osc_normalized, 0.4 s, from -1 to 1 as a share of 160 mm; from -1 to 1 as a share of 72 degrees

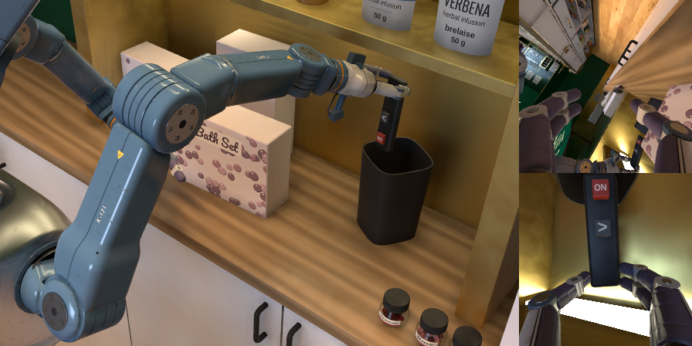R 755 -345 1376, 88 -30 -37, 30 95 -7, 38, tips 0 -28 145, 12 27 146, -12 27 146. L 454 -24 1173, -14 -92 -37, 88 5 -47, 70, tips 0 44 145, 12 -42 147, -12 -42 147. Camera -300 -876 2001, 63 51 -59, 64 -77 2

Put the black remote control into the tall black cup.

[0.053, -0.034, -0.217, 0.009, 0.047, -0.017, 0.64, 0.000, 0.000, 0.000, 0.000, 0.000, 0.000, 0.000, 0.000, 0.000, 0.000, 0.000, 0.000, 0.000, 0.000, 0.000, -0.11, 0.000, 0.000, 0.000, 0.000, 0.000, 0.000, 0.000, 0.000, 0.000]
